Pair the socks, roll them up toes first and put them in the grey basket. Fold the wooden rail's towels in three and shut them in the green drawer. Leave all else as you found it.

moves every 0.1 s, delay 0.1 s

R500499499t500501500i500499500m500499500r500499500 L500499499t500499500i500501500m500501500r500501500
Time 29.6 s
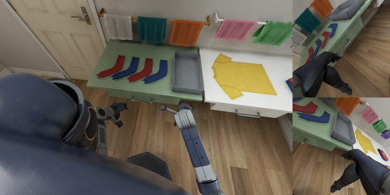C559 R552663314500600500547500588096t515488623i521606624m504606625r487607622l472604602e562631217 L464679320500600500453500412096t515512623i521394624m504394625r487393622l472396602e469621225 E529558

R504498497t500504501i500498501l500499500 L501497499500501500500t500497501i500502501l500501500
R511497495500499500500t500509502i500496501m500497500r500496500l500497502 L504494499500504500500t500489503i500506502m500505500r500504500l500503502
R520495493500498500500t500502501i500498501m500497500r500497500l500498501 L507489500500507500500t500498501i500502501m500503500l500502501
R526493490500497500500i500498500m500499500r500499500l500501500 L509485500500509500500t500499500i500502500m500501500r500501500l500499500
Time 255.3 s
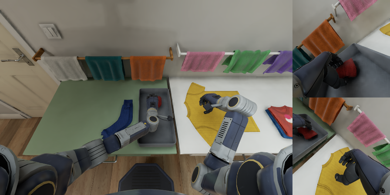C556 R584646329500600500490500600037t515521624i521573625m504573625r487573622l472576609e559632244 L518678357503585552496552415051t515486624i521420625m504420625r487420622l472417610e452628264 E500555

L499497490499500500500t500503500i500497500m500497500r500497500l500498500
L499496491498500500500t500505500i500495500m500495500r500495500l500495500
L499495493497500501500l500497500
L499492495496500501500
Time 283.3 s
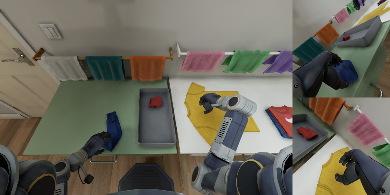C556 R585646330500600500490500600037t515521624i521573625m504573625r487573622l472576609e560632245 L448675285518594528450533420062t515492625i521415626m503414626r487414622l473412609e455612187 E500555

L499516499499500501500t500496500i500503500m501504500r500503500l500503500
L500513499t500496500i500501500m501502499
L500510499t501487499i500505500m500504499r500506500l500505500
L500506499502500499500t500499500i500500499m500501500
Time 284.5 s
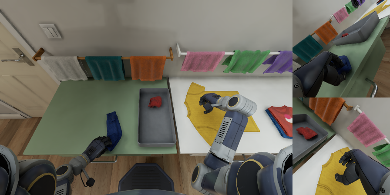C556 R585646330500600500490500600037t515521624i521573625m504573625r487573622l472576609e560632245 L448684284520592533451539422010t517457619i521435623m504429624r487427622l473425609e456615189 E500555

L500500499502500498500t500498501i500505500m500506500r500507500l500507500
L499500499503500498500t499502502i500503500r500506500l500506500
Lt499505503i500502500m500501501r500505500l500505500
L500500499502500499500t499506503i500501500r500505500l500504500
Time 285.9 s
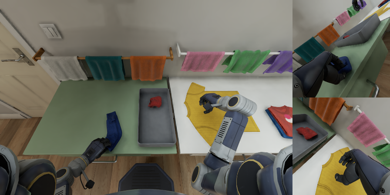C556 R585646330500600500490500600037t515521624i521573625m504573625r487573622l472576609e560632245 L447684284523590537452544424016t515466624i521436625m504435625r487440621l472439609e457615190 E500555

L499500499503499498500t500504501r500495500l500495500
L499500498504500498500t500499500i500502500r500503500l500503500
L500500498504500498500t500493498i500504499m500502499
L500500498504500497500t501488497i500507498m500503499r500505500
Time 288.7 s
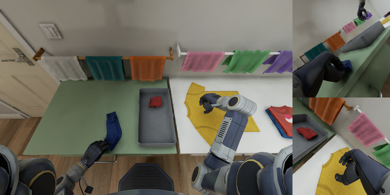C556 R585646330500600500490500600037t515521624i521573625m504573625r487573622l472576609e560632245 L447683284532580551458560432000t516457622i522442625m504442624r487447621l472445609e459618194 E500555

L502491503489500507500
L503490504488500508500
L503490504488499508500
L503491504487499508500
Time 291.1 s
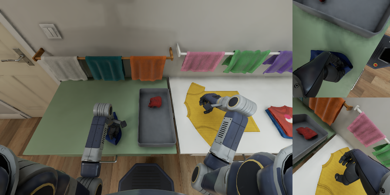C556 R585646330500600500490500600037t515521624i521573625m504573625r487573622l472576609e560632244 L454676296472573438469432433000t516457622i522443625m505443624r487447621l472445609e452632235 E500555

L503508506489499505500
L502508505492498504500
L502507503494498503500
hold
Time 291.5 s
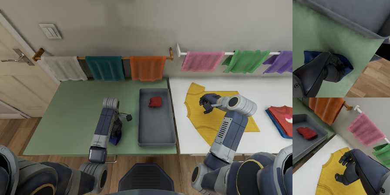C556 R585646329500600500490500600037t515521624i521573625m504573625r487573622l472576609e559632244 L455679298469560427476420445000t516457622i522443625m505443624r487447621l472445609e455632246 E500555

L500501499
hold
hold
hold
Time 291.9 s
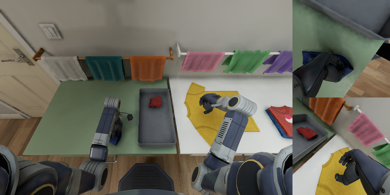C556 R585646329500600500490500600037t515521624i521573625m504573625r487573622l472576609e559632244 L455680298468559426477419446000t516457622i522443625m505443624r487447621l472445609e455632248 E500555

hold
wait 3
L500500500502500499500t501484493i498511496
L500500501505500498500t501485494m500504499
L500500501508499496500t501490496i499508497m500503499r500499500l500499500
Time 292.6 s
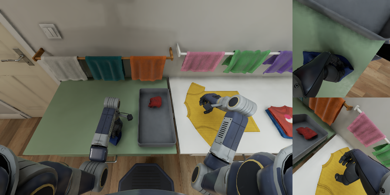C556 R585646329500600500490500600037t515521624i521573625m504573625r487573622l472576609e559632244 L456680299469562428476422443000t515457622i521442625m504443624r487447621l472445609e455632246 E500555

L500500501511499495500t500501500i500502499m500499500r500495500l500495500
L501500501513499495500t500509502i500498501m500497501r500493500l500494500
L501500500513499495500t499511502i500496501m500495501r500492500l500494500
L500499500513499494500t500512502i500494501m500495501r500494500l500494500
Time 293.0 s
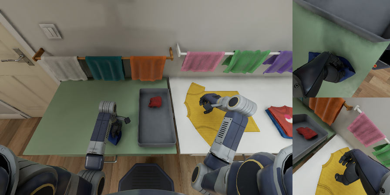C556 R585646329500600500490500600037t515521624i521573625m504573625r487573622l472576609e560632244 L456681300475575439472434431006t515462624i521441625m504441625r487442621l472440609e453632240 E500555

L500499501514499494500t500506500i500496500
L500499501514500494500t500503500i500497500m500497500r500497500l500496500
L500499500514500494500t500502500i500498500r500497500l500497500
L500499500514500494500t500502500i500497500m500497500r500497500l500497500
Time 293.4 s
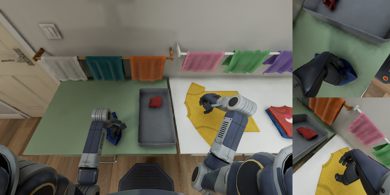C556 R585646330500600500490500600037t515521624i521573625m504573625r487573622l472576609e560632244 L457681302483589458467455417020t515471624i521436626m504436625r487436621l472433609e451632226 E500555

L500499500514500494500t500503500i500497500m500497500r500496500l500497500
L500499500514500494500t500503500i500497500m500497500l500497500
L500499499514500494500t500503500i500497500m500497500r500497500l500497500
L499499498514500494500t500503500i500497500r500498500l501497500
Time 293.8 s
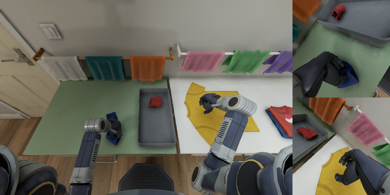C556 R585646330500600500490500600037t515521624i521573625m504573625r487573622l472576609e560632244 L457681303491597476464474411026t515474624i521433626m504433625r487432621l472430609e449630218 E500555

L499499498515500494500t500503500i500497500m500497500r500497500l501497500
L499500498515500494500l500498500
L499500497514500494500t500502500i500498500m500498500r500498500l500498500
L499500497514500494500t500502500
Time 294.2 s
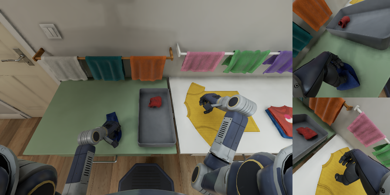C556 R585646330500600500490500600037t515521624i521573625m504573625r487573622l472576609e560632245 L457681303501600500462500407033t515477624i521429626m504429625r487429621l472427609e448624203 E500555

L499500497514500494500t500502500m500499500r500499500l500498500
L499501497514500494500t500502500i500499500m500499500r500499500
L499500497513499495500t500503500i500498500m500498500r500498500l500498500e481488485
L498498497m500498500r500498500
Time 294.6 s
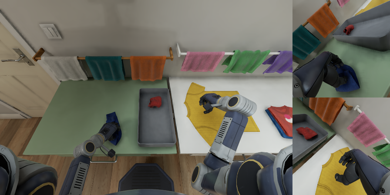C556 R585646330500600500490500600037t515521624i521573625m504573625r487573622l472576609e560632245 L457680303509597521464523410037t515479624i521428626m504428625r487427621l472425609e442618195 E500555

L498495497499500500500t500504500i500497500m500497500r500497500l500497500
L500490497495500502500t500504500
L500487497494500502500t500504500i500498500m500498500r500498500l500498500
L499487496495500502500t500501500
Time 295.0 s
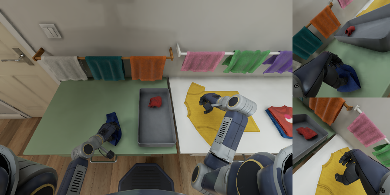C556 R585646330500600500490500600037t515521624i521573625m504573625r487573622l472576609e560632245 L457677302507598516463518409044t515483624i521425626m504425626r487424621l472422609e444618195 E500555

L498489496496500502500m500499500
L499494497t500499500
Lt500499500
hold
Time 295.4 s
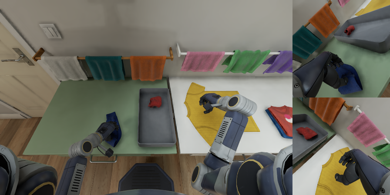C556 R585646330500600500490500600037t515521624i521573625m504573625r487573622l472576609e560632245 L456674301505599513463514408044t515483624i521424626m504424626r487424621l472422609e445619195 E500555

hold
hold
hold
hold
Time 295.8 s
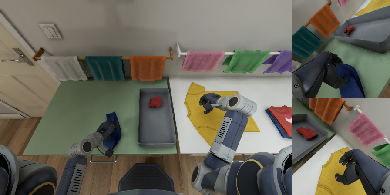C556 R585646330500600500490500600037t515521624i521573625m504573625r487573622l472576609e560632245 L456674301505599513463514408044t515483624i521424626m504424626r487424621l472422609e445619195 E500555

hold
L498499494501501500500t500501500i500499500m500499500r500498500l500498500
L495499488502501499500t500503500i500497500m500497500r500496500l500496500
L492500483503501498500
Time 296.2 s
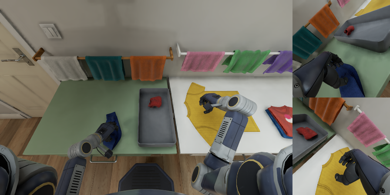C556 R585646330500600500490500600037t515521624i521573625m504573625r487573622l472576609e560632245 L455674299506599514463515409046t515484624i521423626m504423626r487422621l472420610e444617192 E500555

L491500480504501498500t500503500i500496500m500497500r500497500l500497500
L490500480505501498500t500503500i500496500m500497500r500497500l500497500
L491500481505501498500t500503500m500497500
L493500483505501498500t500504500i500496500m500496500r500496500l500497500
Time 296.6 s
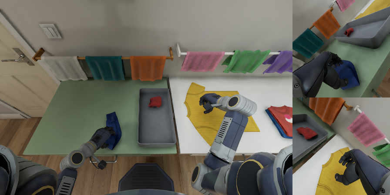C556 R585646330500600500490500600037t515521624i521573625m504573625r487573622l472576609e560632245 L452674291509597521462523410053t515487624i521419626m504419626r487418621l472416610e438608184 E500555

L494500486505501498500l500497500
L496501490506501497500t500504500i500496500m500496500r500496500
L497504493507501497500l500498500e497493496
L497510495510500496500e518504498
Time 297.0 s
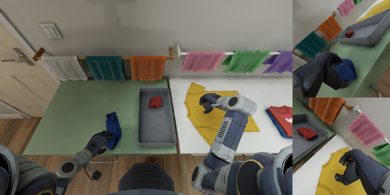C556 R585646330500600500490500600037t515521624i521573625m504573625r487573622l472576609e560632245 L450674286513595529461532414062t515492624i521414626m504415626r487414621l472412610e433602181 E500555

L498515496513500494500e537514501
L499514498513500494500e538517506
L500510499511500496500t500498500i500503500m500503500r500503500l501502500e526514509
L500506500506500498500t501494500i500501500m500502500
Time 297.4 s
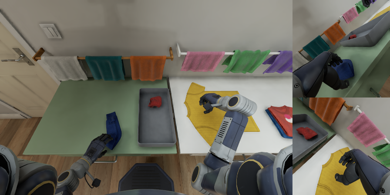C556 R585646330500600500490500600037t515521624i521573625m504573625r487573622l472576609e560632245 L449680286520588544465548420063t515492624i521414626m504414626r487414621l472412610e445607182 E500555

L500504501t500496500i500501500m500503500r500503500
L500503501t500497500i500501500r500503500l500503499
L501502501t500491499i500505499m500504499r500505500l500506500
L501501502t500497500i500504500m500505500l500504500
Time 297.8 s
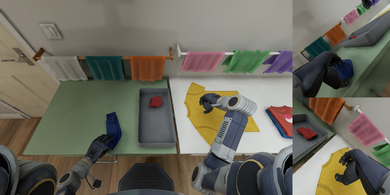C556 R585646330500600500490500600037t515521624i521573625m504573625r487573622l472576609e560632245 L450681287521586547465551422055t515487624i521416626m504417626r487418621l473416609e448609184 E500555

L502501503499500500500t500496500i500505500m500505500r500505500l500505500
L502501503i500505500m500504500
L501501502t500495500i500503500m500500499r500504500l500504500
L500501501t501486498i500506499m500503499r500504500l500503500
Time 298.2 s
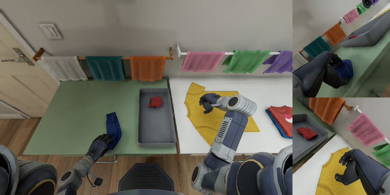C556 R585646330500600500490500600037t515521624i521573625m504573625r487573622l472576609e560632245 L450682288521586546465551421044t515482624i521423625m504423625r487423622l473422609e447610184 E500555

L501501501t502478495i500510498m500505499r500504500l500503500
L501501501t502479495i500512498m500507499r500504500l500503500
L500501501501500500500t501485496i500510498m500507499r500505500l500505500
L500501501502500500500t500492498i500507499m500506500r500505500l500506500
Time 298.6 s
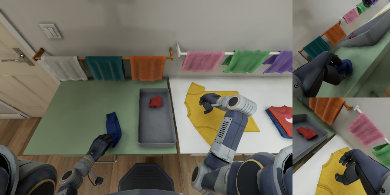C556 R585646330500600500490500600037t515521624i521573625m504573625r487573622l472576609e560632245 L451683289521586546465551421011t517458619i521435623m504430624r487429622l473427609e448611185 E500555

L500500500502500499500t500495499i500506500m500506500r500505500l500506500
L501500500502500499500t500495499i500506500m500505500r500505500l500505500
L501501500502500499500t500494498i499506498m500505499r500505500l500504500
L500501500502500499500t500492498i499507498m500505500r500505500l500504500
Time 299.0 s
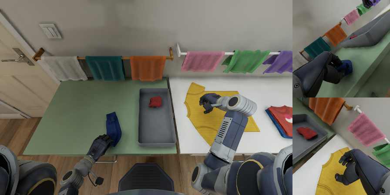C556 R585646330500600500490500600037t515521624i521573625m504573625r487573622l472576609e560632245 L451683289522585549466553423005t517457620i521438624m504436624r487435622l473433609e449611186 E500555

L500500499503500499500t500492497i500507498l500504500
L500501499505500498500i500508498r500503500
L500501499506500497500t500491497i500509498m500503499r500502500l500503500
L499501499506500497500m500504499r500502500
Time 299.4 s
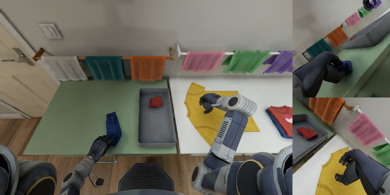C556 R585646330500600500490500600037t515521624i521573625m504573625r487573622l472576609e560632245 L451683290524581554467559426002t517456620i521438624m504438624r487439622l472437609e451613187 E500555

L500500499507501497500i500510497r500502500l500502500
L500500498507500497500t500490496i499511497m500504499r500502500l500502500
L499501499506500497500m500504499
L499501499505500498500t500489496r500501500
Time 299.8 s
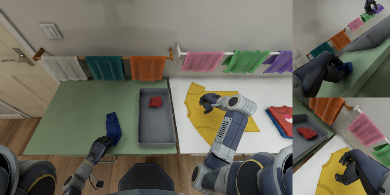C556 R585646330500600500490500600037t515521624i521573625m504573625r487573622l472576609e560632245 L451683290527574562470567432001t517456621i521438625m504440624r487442622l472440609e454615190 E500555

L500500499503500498500i500511496m500505498r500501500l500501500
Lt501488495i500512496r500502500l500501500
Ll500502500
hold
hold
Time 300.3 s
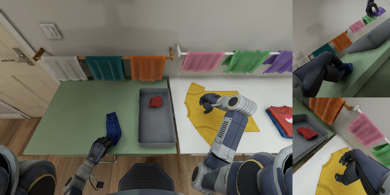C556 R585646330500600500490500600037t515521624i521573625m504573625r487573622l472576609e560632245 L451683290529571564471570435001t517455621i521438625m504440624r487444622l472442609e454617192 E500555

hold
hold
L500500499501500500500
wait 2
L500497500497500502500e495495495
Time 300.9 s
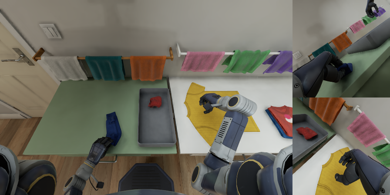C556 R585646330500600500490500600037t515521624i521573625m504573625r487573622l472576609e560632245 L451683290529571565471571436001t517455621i521438625m504440624r487444622l472443609e454617192 E500555

L500495500493500503500
L501493501490500504500
L502491502488500505500t500488495
L502489503487500506500
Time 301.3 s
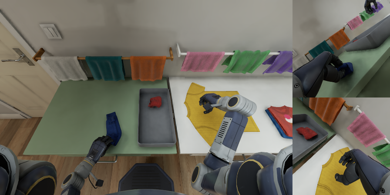C556 R585646330500600500490500600037t515521624i521573625m504573625r487573622l472576609e560632245 L451681290524581553467559426001t517455621i521438625m504440624r487444622l472443609e450612187 E500555

L501489503485500507500i500513496
L501489503484500507500e453484493
L501490504485500507500m501505499r500501500
L501491504488499506500t500487494e445487509
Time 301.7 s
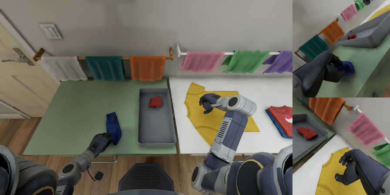C556 R584646330500600500490500600037t515521624i521573625m504573625r487573622l472576609e559632245 L452678291517592535462539416001t517456622i521439625m504441624r487444622l472443609e438607184 E500555

L502490506492499504500t500486494e470495510
L503491506493499503500i499513496m500505498l500501500e498505506
L503492505490498504500e523516504
L502492506486498506500r500501500
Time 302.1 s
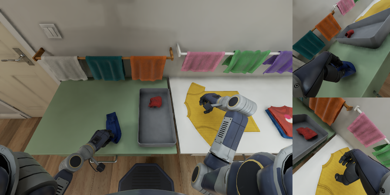C556 R585646330500600500490500600037t515521624i521573625m504573625r487573622l472576609e560632245 L453674293510597522461524411001t517456622i522439626m504442625r487445622l472443609e424605187 E500555

L500492508485498507500t500485494m500505498l500501500
L499493509484497507500
L499495509484497507500i499513495
L500497509485496506500t501484493m501505498r500501500
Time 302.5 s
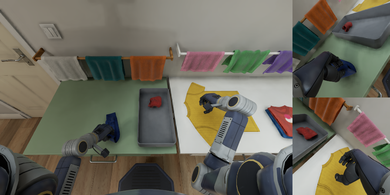C556 R585646330500600500490500600037t515521624i521573625m504573625r487573622l472576609e560632245 L452671296499600496464496407000t517456622i522440626m504442625r487446622l472444609e438619198 E500555

L500499509485494505500i499514495
L501500508485493504500
L501500508486493504500
L500500509486492504500
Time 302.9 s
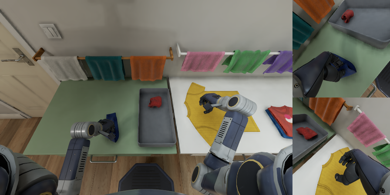C556 R585646330500600500490500600037t515521624i521573625m504573625r487573622l472576609e560632244 L452670300494596474475473407001t517457622i522440626m504442625r487447622l472444609e444628214 E500555

L500501510486492504500
L500501510486492503500
L500501509486492503500
L500501509486492503500
